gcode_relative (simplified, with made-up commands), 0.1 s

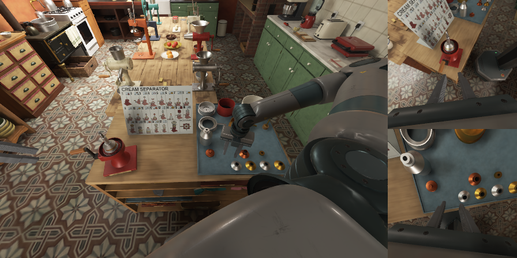R 336 -385 970, 0 0 -100, -77 -64 0, 42. L 649 315 1132, 4 -50 -86, -100 -8 0, 36. Base. Head -32 50. Camera 120 -41 1602, 54 -33 -77, -53 -85 0

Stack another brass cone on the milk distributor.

T1 G91 G1 X-12.9 Y-19.3 Z-7.4
